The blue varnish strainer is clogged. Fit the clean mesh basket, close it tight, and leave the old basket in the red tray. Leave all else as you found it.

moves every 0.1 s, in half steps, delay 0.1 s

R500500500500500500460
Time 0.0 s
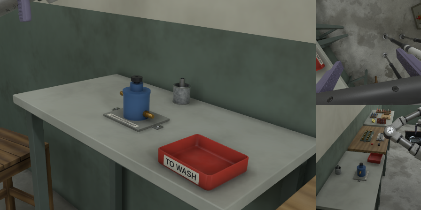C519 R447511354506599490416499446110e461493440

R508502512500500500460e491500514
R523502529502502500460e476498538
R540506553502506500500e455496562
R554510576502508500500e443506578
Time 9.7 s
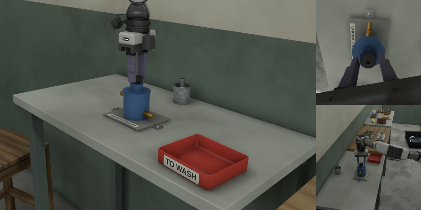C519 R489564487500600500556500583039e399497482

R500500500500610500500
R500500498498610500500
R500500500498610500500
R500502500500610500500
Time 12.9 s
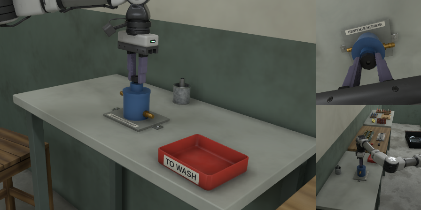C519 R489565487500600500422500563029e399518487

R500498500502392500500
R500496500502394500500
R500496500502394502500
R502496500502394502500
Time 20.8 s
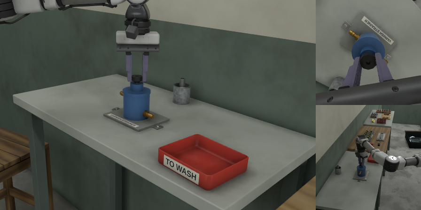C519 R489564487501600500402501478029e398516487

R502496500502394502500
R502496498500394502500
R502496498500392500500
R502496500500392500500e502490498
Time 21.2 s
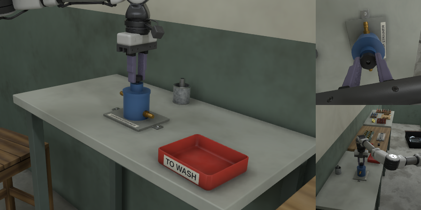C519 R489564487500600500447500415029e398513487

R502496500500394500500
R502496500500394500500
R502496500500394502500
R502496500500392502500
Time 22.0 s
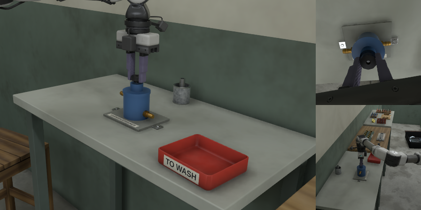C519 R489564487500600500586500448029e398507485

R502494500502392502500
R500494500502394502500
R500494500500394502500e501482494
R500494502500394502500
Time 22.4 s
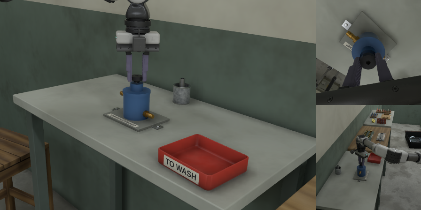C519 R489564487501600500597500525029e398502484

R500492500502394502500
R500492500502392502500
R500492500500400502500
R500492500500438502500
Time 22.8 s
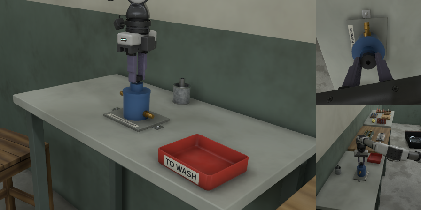C519 R489564487501600500550500587029e398498483

R500492500500476502500
hold
hold
R500498500500500500500
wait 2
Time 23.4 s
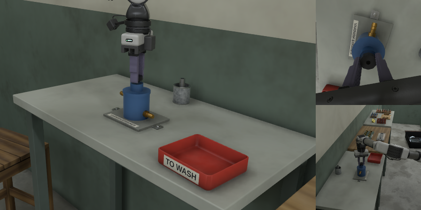C519 R489564487501600500532500595029e399496482

hold
R500500500
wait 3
R500500500500502500510
R500496500500508500500
R500494500500514500500
R500494500500516502500
R500498500500522502500
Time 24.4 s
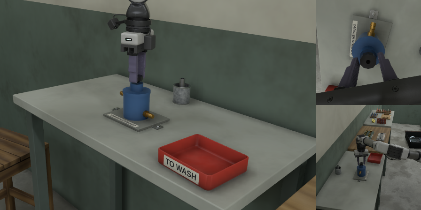C519 R489563487501600500538500593039e399496482

R500500500500556500500
R498500502500590498500
R500500500498606500500
R500502500500610500500
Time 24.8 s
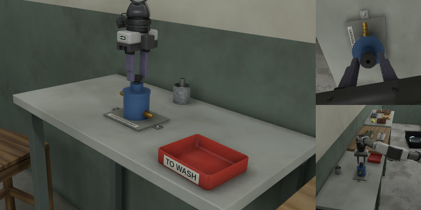C519 R489563487500600500571500571039e398498483

R500502498500610500500
R500500500500610500500
R500500500500610500500
R500502500498610500500
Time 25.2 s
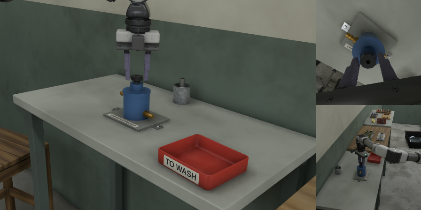C519 R489563487500600500600500496039e398503484

R500502500498610500500
R500500500500608500500
R500500500500608500500
R500500500498610500500
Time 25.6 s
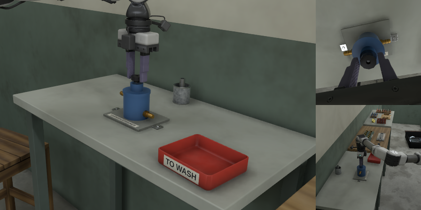C519 R489564487500600500566500425039e398507485

R500502500498610498500
R500502500500610498500
R500500500500610500500
R500500500500610500500e505520503
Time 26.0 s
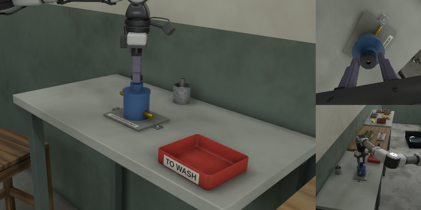C519 R489564487501600500490500401039e398511486

R502500500500610500500
R500500500500610500500
R500502500500610500500
R500502500500610500500
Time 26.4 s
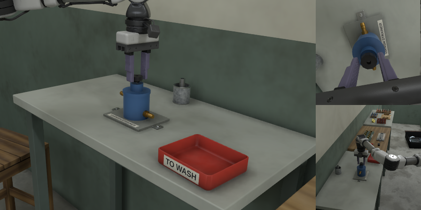C519 R489564487500600500420500440039e398515487

R500500498500610500500
R500500498498610500500
R500500500498610500500
R500502502500610500500
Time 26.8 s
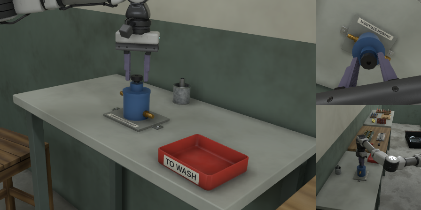C519 R489564487500600500401500517039e399517487

R500502500500610500500
R500500498500604500461
R500500500500570500500
R500500500500536500500
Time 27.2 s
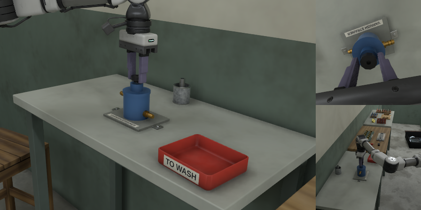C519 R489564487500600500444500583039e399519487

R500500500500520500500
R500500500500508500500
R500500500500464500500
R500498500500418500500
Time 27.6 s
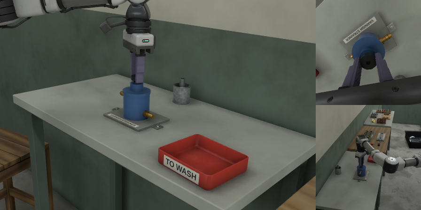C519 R489564487500600500460500592029e399519487

R500498500500398500500
R500498500502394500500e500496500
R500498500502392500500
R500498500500392500500
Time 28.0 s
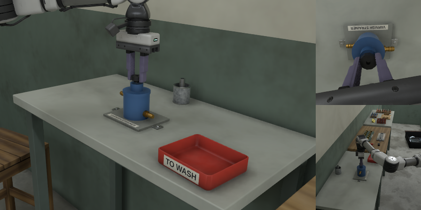C519 R489564487500600500411500546029e399518487

R500498500500394500500
R502498500502394502500
R502498500500394502500
R502496500500394500500
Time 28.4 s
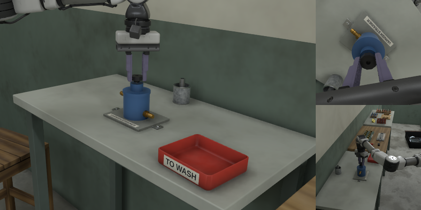C519 R489564487500600500405500469029e398516487

R502496500500392500500
R502496500500392500500
R502496500500394500500
R502496500500394500500
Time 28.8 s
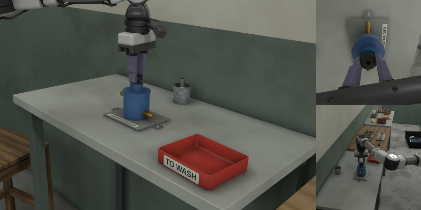C519 R489564487500600500456500410029e398513487

R502496500500392502500
R502496500500392502500
R502494500502394500500
R502494500502394500500
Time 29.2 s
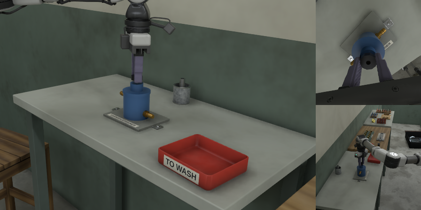C519 R489564487500600500533500406029e398510486

R502494500502394500500
R502494500502392500500e501486496
R502494500502392502500
R500494500502394502500
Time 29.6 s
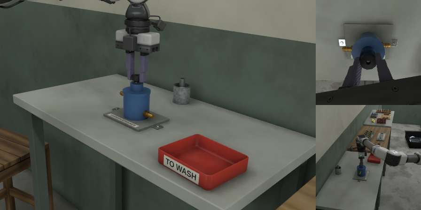C519 R489564487501600500591499458029e398506485

R500494500502394502500
R500494500500394502500
R500492500500392502500
R500492500502392502500
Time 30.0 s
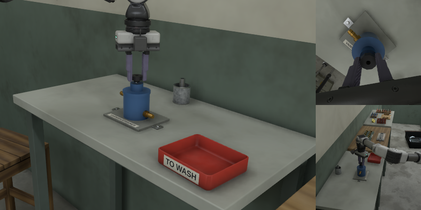C519 R489564487501600500594499535029e398502484

R500492500500394502500
R500492500500402502500
R500492500500438502500
R500492500500476502500
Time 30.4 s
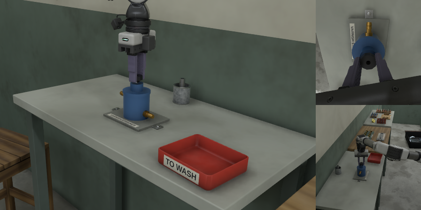C519 R489564487501600500543500590029e398496482

hold
hold
R500498500500500500500
hold
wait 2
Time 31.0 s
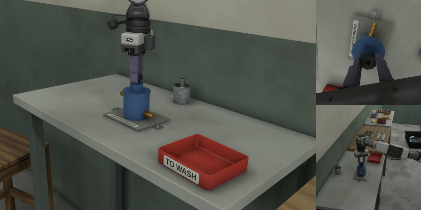C519 R489564487500600500533500595029e399495482

R500500500
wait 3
R500500500500502500510
R500496500500508500500
R500494500500514500500
R500492500500516500500
R500498500500522500500
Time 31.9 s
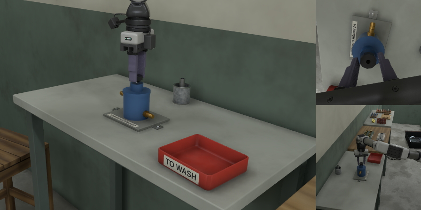C519 R489563487500600500539500592039e399495482

R500500500500554500500
R500502500500590500500
R500502500500606500500
R500500500500610500500
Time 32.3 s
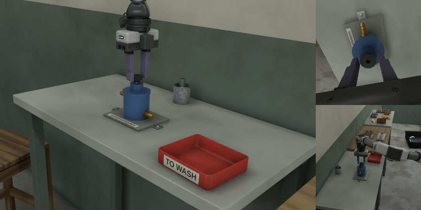C519 R489563487500600500578500563039e398498483

R500500500498610500500
R500500500498610500500
R500500500500610500500
R500502500500610500500
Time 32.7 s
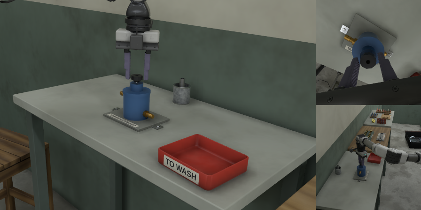C519 R489563487500600500599500486039e398503484

R500502500500610500500
R500500500500610500500
R500500500500610500500
R500500500498610500500
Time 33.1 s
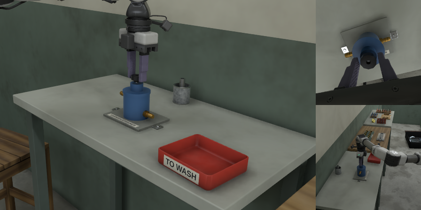C519 R489563487500600500557500418039e398507485

R500502500498608500500
R500502500500608500500
R500500498500610498500
R500500498498610500500e499522504
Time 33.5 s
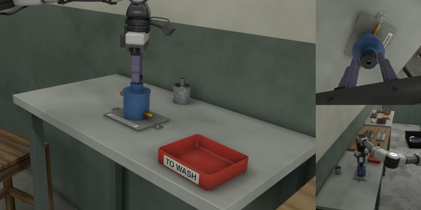C519 R489563487500600500480500402039e398511486

R500502502500610500500
R502502500500610500500
R500500500500610500500
R500500500500610500500
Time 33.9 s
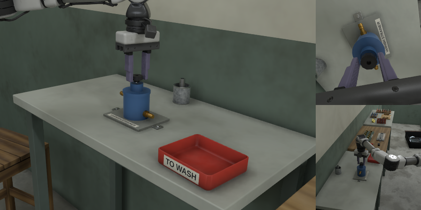C519 R489564487500600500415500448039e399515487

R500500500500610500500
R500500500498610500500
R500502500498610500500
R500502500500610500500
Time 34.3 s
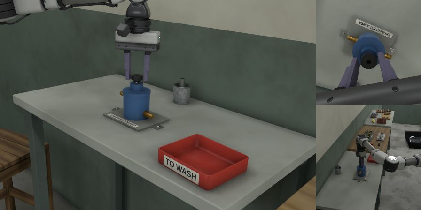C519 R489564487500600500404500527039e399517487

R500500500500610500500
R500500500500604500461
R500500500500570500500
R500500498500536500500
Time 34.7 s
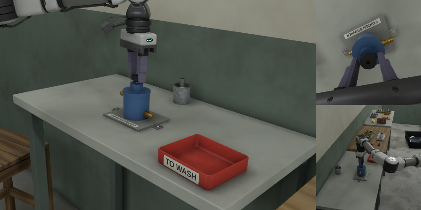C519 R489564487500600500450500586039e399519487

R500500500500520500500
R500500500500508500500
R500500500500464500500
R500500500500418500500
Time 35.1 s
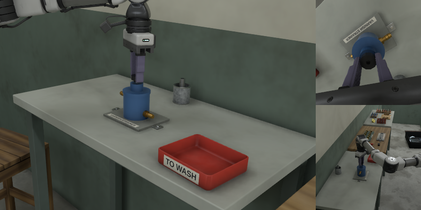C519 R489564487500600500457500591029e399519487

R500500500500398500500e500498500
R500500500500394500500
R500498498502392500500
R500498498502392500500
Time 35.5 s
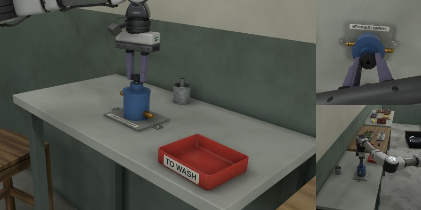C519 R489564487500600500407500537029e399518487

R500498498500394500500
R500498500500394502500
R500498500500394502500
R502498498502394502500
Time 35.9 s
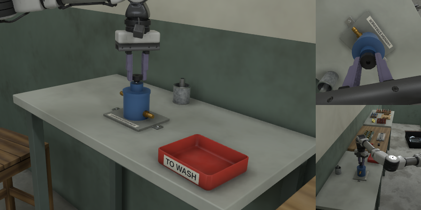C519 R489564487501600500409500460029e398516487

R502498498500394502500
R502496498500392500500
R502496500500392500500
R502496500500394500500
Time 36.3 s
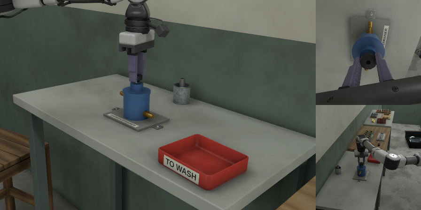C519 R489564487500600500465500406029e398513487

R502496500500394500500e500492498
R502496500500392500500
R502496500500392502500
R502496500500394502500
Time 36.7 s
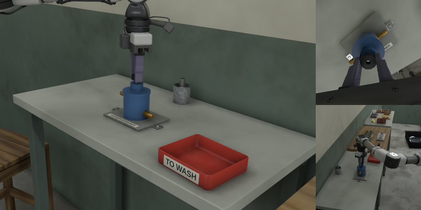C519 R489564487500600500542500409029e398510486

R502496500502394500500
R502494500502394500500
R502494500502392500500
R502494500502392500500
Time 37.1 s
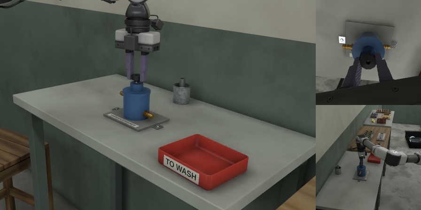C519 R489564487500600500594499466029e398506485

R502494502502394502500
R500494502502394502500
R500494502502392502500
R500496500500392502500
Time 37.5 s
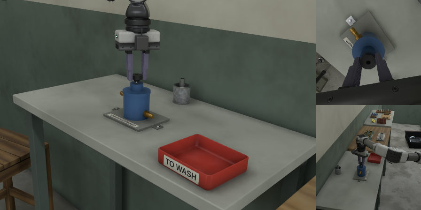C519 R489563487500600500590500544029e398501484

R500500500500394500500
R500498500500402500500
R500498500500438500500
hold
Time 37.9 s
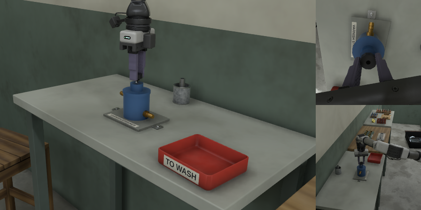C519 R489563487500600500537500593029e399495482

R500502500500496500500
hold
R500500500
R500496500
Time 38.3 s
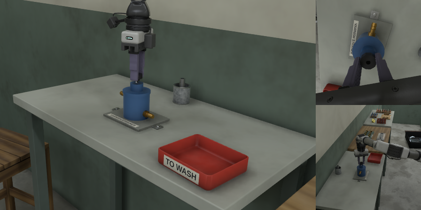C519 R489563487500600500533500594029e399495481

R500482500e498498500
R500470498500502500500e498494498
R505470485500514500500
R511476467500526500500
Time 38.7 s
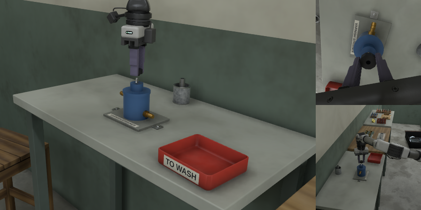C519 R489559486500600500535500594029e399494481

R515488454500534500500e514506501
R519498449500538500500e518528510
R519506447500538500500e520532510
R519510447500538500500
